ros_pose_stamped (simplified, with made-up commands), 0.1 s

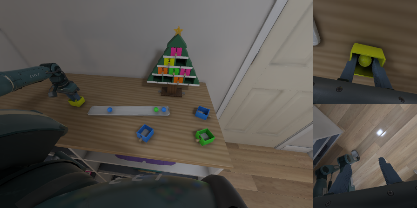R 248 -420 118, -1 0 -100, -26 -97 1, 60. L 365 697 33, 14 3 -99, -22 98 0, 34. Base. Head 26 43. Camera 104 36 487, 66 32 -68, 44 -90 0
right_pose: {position: {x: 0.2482, y: -0.4201, z: 0.1177}, orientation: {x: 0.991, y: -0.130, z: -0.004, w: 0.002}}
right_gripper: {position: 0.0598}
left_pose: {position: {x: 0.3648, y: 0.6974, z: 0.0331}, orientation: {x: -0.109, y: 0.991, z: 0.006, w: 0.071}}
left_gripper: {position: 0.0339}
base: {forward: 0.0000, left: 0.0000, turn_left: 0.000}
head: {pan: 0.452, tilt: 0.750}

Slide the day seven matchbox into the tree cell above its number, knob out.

left_pose: {position: {x: 0.3642, y: 0.6986, z: 0.0331}, orientation: {x: -0.309, y: 0.948, z: 0.020, w: 0.068}}
left_gripper: {position: 0.0365}
base: {forward: 0.0000, left: 0.0001, turn_left: 0.000}
